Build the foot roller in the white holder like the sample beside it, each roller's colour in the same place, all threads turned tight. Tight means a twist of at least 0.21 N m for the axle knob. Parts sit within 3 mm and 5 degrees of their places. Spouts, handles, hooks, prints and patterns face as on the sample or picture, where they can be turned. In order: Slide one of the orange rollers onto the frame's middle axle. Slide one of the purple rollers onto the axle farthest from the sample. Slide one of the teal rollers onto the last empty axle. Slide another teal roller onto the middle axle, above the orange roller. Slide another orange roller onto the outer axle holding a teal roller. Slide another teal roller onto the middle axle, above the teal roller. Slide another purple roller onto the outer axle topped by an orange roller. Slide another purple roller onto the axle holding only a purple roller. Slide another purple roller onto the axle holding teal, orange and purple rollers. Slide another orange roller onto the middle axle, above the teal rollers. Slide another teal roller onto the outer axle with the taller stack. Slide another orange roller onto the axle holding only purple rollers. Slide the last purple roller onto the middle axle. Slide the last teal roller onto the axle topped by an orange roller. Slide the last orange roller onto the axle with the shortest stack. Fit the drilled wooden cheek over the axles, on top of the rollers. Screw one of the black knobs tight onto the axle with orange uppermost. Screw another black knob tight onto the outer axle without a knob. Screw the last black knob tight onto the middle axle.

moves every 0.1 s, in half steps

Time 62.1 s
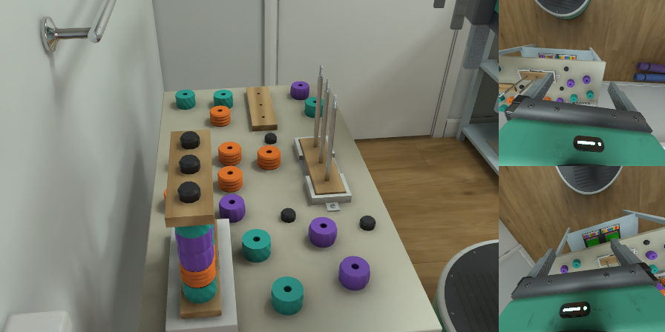C537 R594587492501600501497501400110e606546582 L574574394500600500498500400110e623534316

R502498501 L502498501
B504498500
B516495500
B531490500
L493502504 B542486500
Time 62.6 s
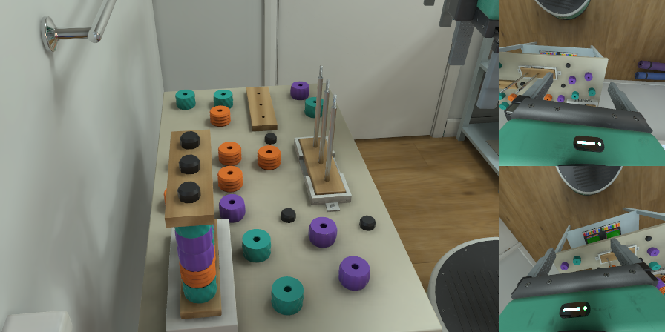C537 R587587495500600501497501400110e600546584 L566574396500600500497500400110e617534318

B547483500
B546484501
B538487501
R510496498 B524492500
hold
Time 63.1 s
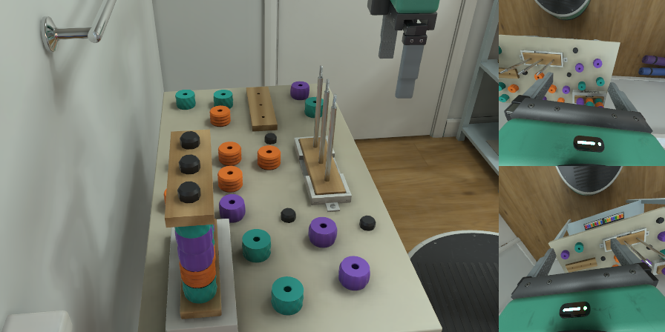C537 R567587503501600500497500400110e580546592 L546575404500600500498500400110e597534326

hold
hold
hold
hold
hold
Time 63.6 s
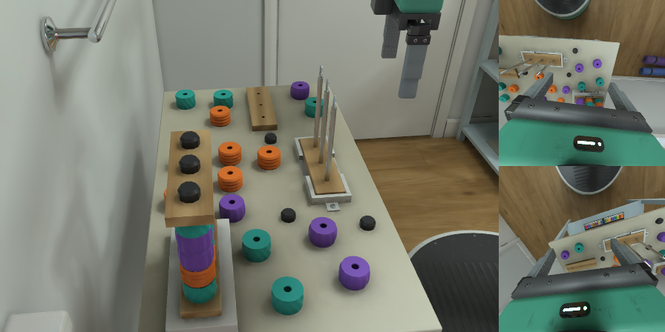C537 R568587502501600501497501400110e579546592 L547574403500600500498500400110e596534326

hold
hold
R496508507 L496508509
R483520516499504496500 L486522520500498498500
R471536526499514488500 L474538535500492492500
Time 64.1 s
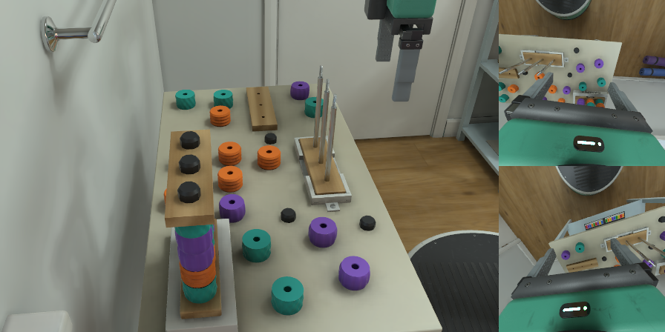C537 R566589503502600500496501400110e580548593 L546576405501600500498500400110e594534327

R467546533498522482500 L466550545500486484500
R462552536497528478500 L460562555501482477500
R460554539496530476500 L458568562502480475500
R458554539494530475500 L456570562504478474500e428518567
R460556539494530475460 L454570563504478474460
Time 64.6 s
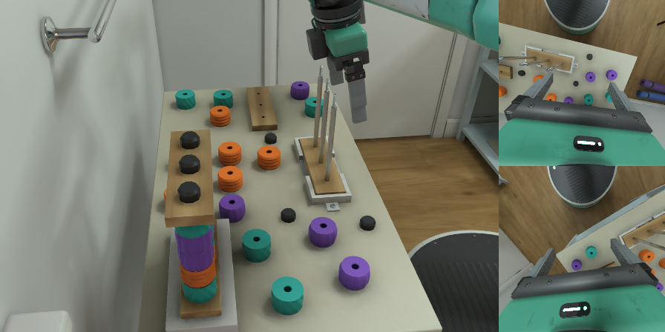C537 R555604514523597493470501405108e583559599 L534595421523597503516500401109e577537341

R460556537492530475460e512534516 L454570563504478476460
R460554537490530478466e512536514 L454570563506478476464
R458552537488530478500e512540514 L453570561508478475500
R458554537488530478500e511542512 L454572563508478475500
R457554535487530479500e508534508 L454572563511478477500
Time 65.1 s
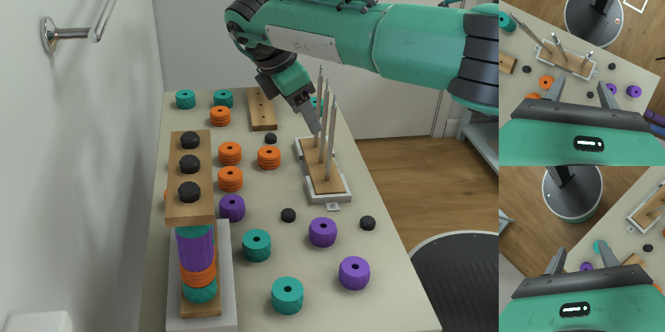C537 R545617523538590478448501415063e586569603 L522611435541590514533499406064e561548359

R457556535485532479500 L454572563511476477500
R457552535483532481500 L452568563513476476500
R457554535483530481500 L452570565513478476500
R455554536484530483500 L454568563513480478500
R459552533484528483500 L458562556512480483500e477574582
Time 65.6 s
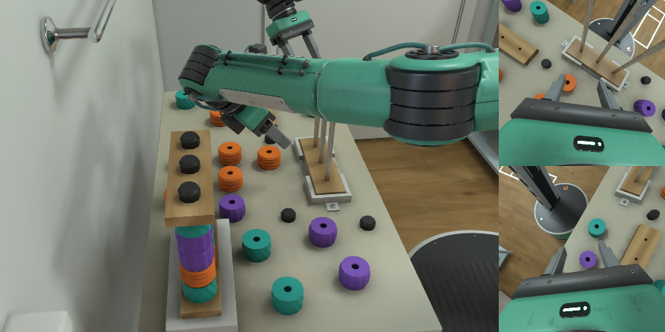C537 R532634533543576451425501434063e589579605 L508632454556576534552499415064e552568378

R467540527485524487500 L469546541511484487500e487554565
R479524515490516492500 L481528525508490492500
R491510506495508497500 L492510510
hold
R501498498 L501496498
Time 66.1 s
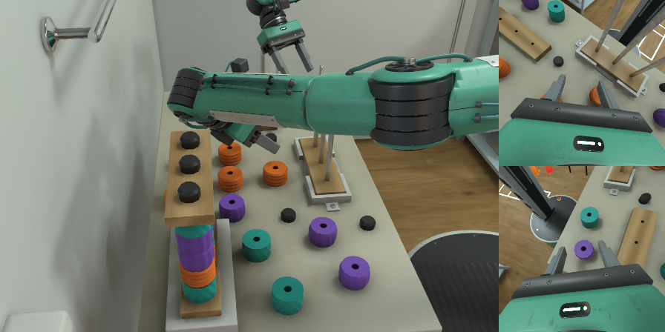C537 R528639537542570442418501442063e589584605 L505638459558571541558500418064e550576388

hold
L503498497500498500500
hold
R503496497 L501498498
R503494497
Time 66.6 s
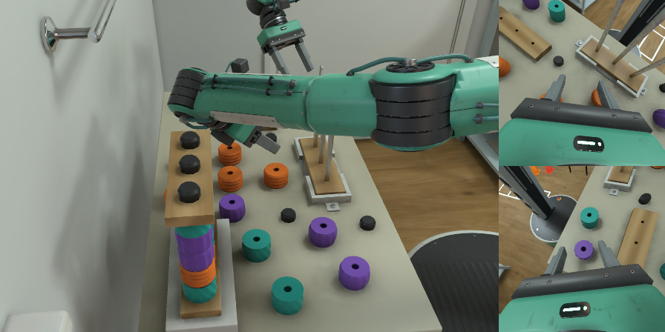C537 R528638537542570442418501442063e589584605 L504638459557571541558500419064e550576387

R503494497
hold
hold
hold
R500500502500502502500 L506498484500506500500
R499502502 L510498467500514500500
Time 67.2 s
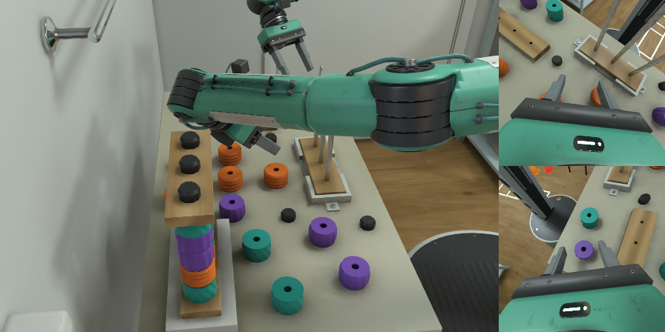C537 R528638537542570442418501442063e589583605 L505638458558571540557500418064e550576387

R499500502 L514498447500526500500
L515500437500534500500
L514500441500530500500
L512500456500522500500
L506498476500512500500e500496508
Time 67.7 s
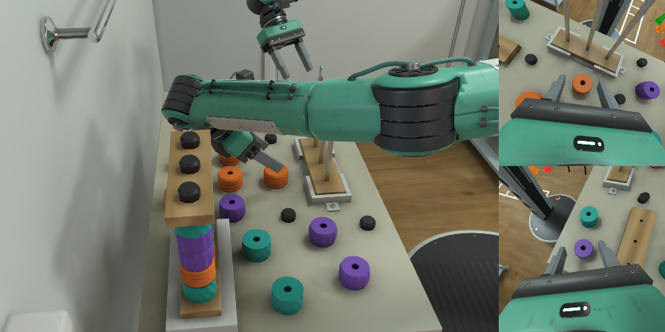C537 R528639537541570442418501443063e589584605 L508638445566571526537500407064e550577385

L504498491
hold
hold
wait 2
L503498497
L505496497
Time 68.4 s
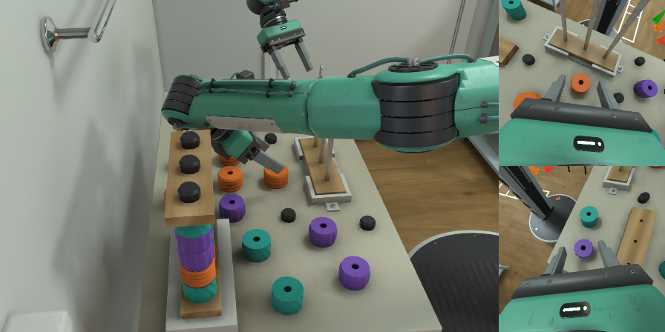C537 R528639537541570442418501443063e589583605 L508638444566571524535500406064e550576385

hold
hold
hold
L504508499
L508520500
L513536503
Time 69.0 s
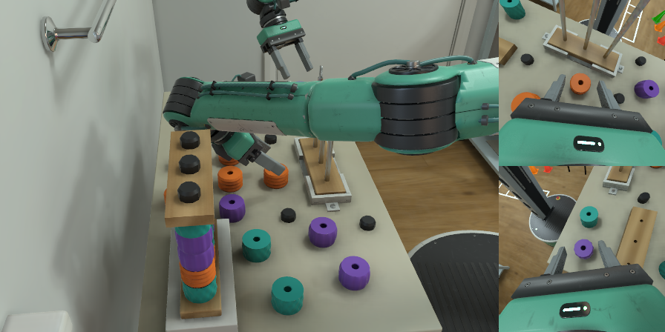C537 R528639537541570442418501443063e589583605 L509640444566571525535500406064e550576385

L516546504500502500500
L515542502
L511528502
L508516500
L506510499
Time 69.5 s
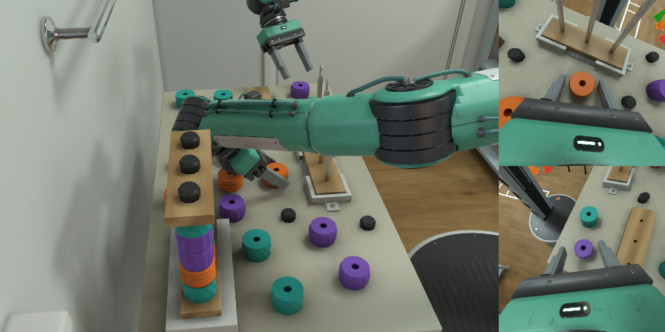C537 R528639537541570442418501443063e589583605 L511649445567570524534500406064e551582385

hold
hold
L502498500500500500460
L502498500500500500460
L502498500500500500460
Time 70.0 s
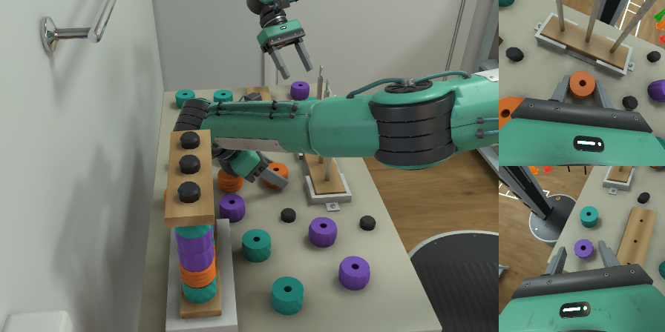C537 R528639537541570442418501443063e589583605 L511649445567570524534499406047e551582385

L501498498500500500460
L501498498500500500490
L503498497500500500490
L504498499500500500490
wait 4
L501482498
L504460499e501476496
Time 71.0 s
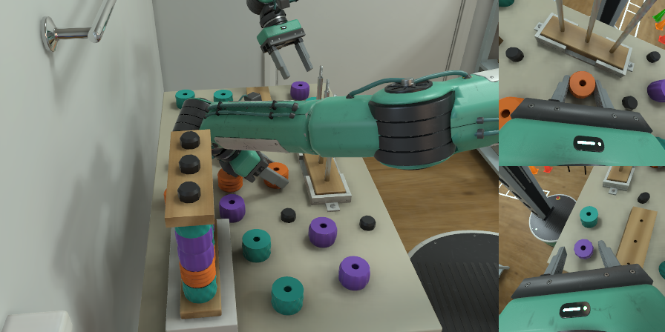C537 R528639537541570442418501443063e589584605 L511649445567570524534499406047e551582385

L513426501e500454484
L522402505e502446475
Re495504495 L526388506e505442472
L527386508e507442478
R501498498 L527384508e508442482
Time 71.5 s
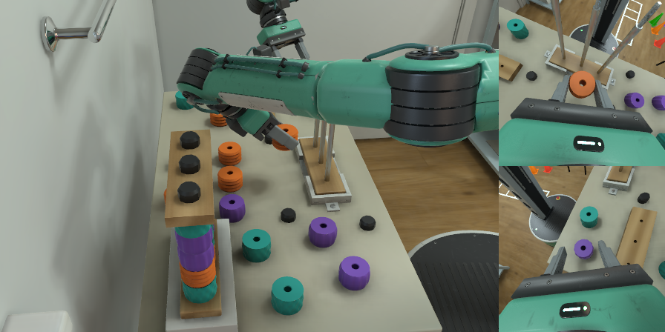C537 R528638537541570442418501443063e589584605 L515628446567571524534499406047e552567377

L525384508e511444485
L522386507e508450492
L522392505e509450496
L517416504
L513444503
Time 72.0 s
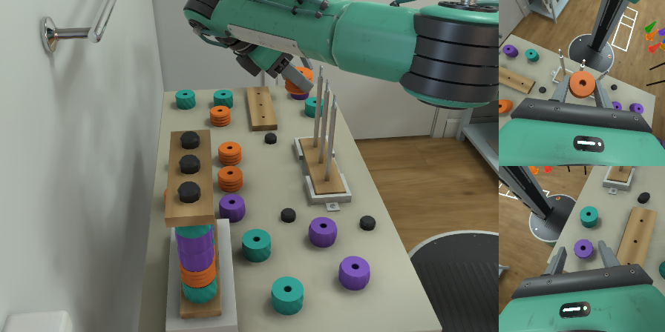C537 R528639537541570442418501443063e589584605 L521597449566571524534499406047e554553374

L506474501
hold
L501498498
hold
L506498501
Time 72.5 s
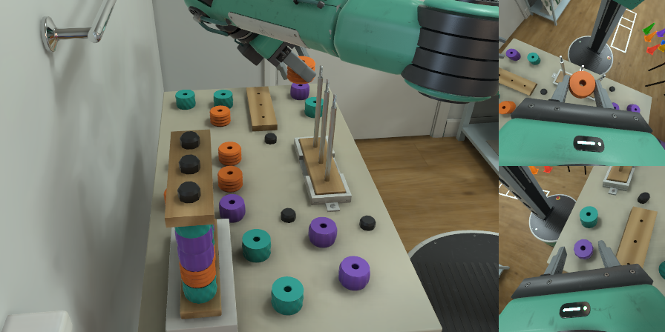C537 R528639537541570442418501443063e589584605 L521594449567570524534499406047e555552374

R503506497 L524498504
R506518492 L542498512
R509534487 L553498516
R513544485 L556498517
R511542487 L543502514e505498488
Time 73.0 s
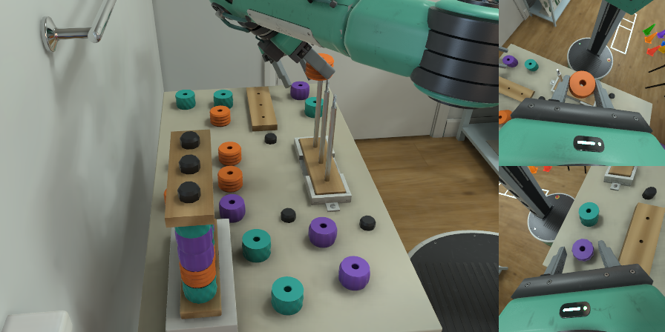C537 R529645535541571442418501443063e589587604 L531594452567571524534499406047e556551369

R508528490 L527508508e503498495
R503516495 L513518501
R501508498500500502460 L504528499
R501502498500500502460 L501534498
R501500498500500500460 L501536498500500502500
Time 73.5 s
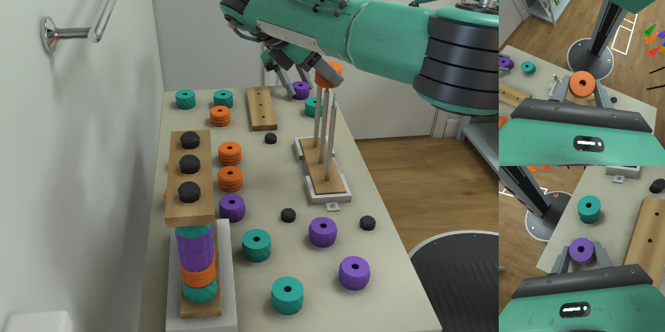C537 R530650534541571442418500443046e589589604 L534600454567570524534499406047e556553368

R502498500500500500490 L501526498
R502498500500500500490 L501518498
R502498500500500500490
hold
hold
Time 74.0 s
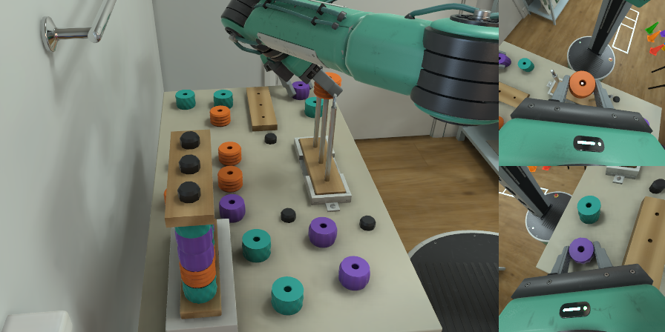C537 R530650534541570442418500443046e589589604 L534604453566571524534500406047e556555368

L504498499
hold
hold
hold
R501486498 L501512498
R502470493 L501532498
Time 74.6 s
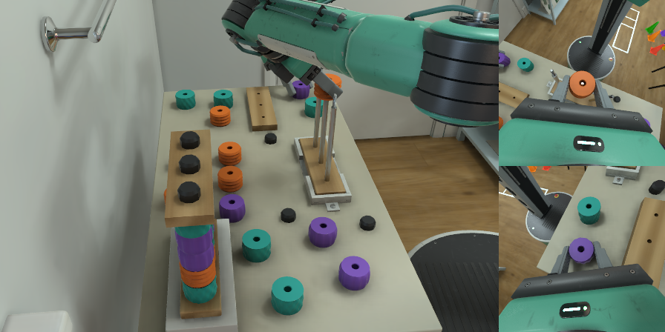C537 R530649534541571442418500443046e589589604 L534606454566571524534500406047e556555368

R503450479e491478498 L501562498e492528508
R504438464 L502584500e490542511
R505432452 L502600500e491548513
R505430443 L501604498
R503428437 L501602498
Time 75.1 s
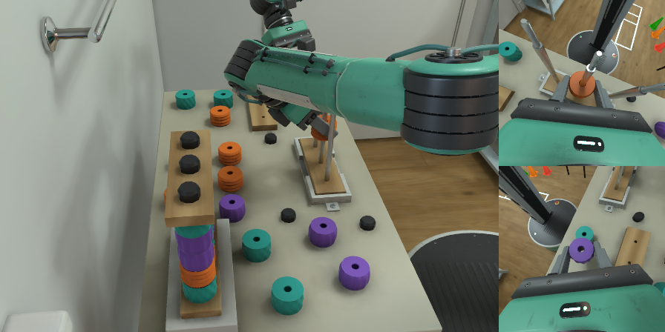C537 R530633523541571442418500443046e587583603 L534630454567571524534500406047e554566370

R505428435 L501594498
R506430433500500500500 L504574499e496538516
R506430433 L502546500
R504432433 L502520500
R506438433 L503510497500500500517
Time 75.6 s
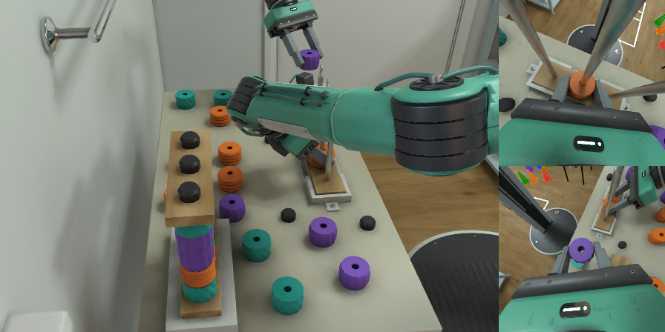C537 R531616506541571442418501443046e580576597 L534644454566571524534500406047e554574372

R503434429 L501500498
R505436427 L500498498
R506440424 L491488496
R506446424 L477476491500498500500
R505450420 L466462486500490500500
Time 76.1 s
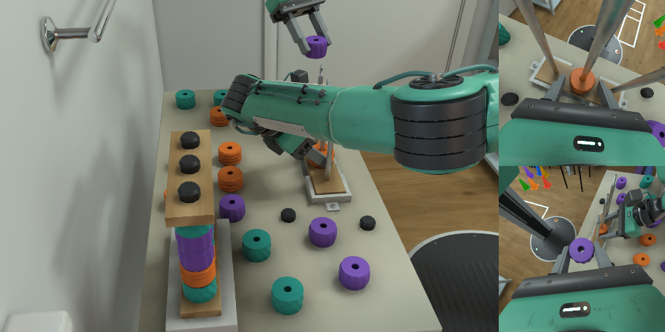C537 R531601487541571442418500443046e572570588 L531641452566571525535500406064e553574372

R505456420 L459448485500480502500
R505464420e468472446 L459428485500470502500
R507472426e471474447 L466412486500464500500e515458461
R505480443e477488456 L477404483500460500500e521446452
R505486460 L488404476500462500500
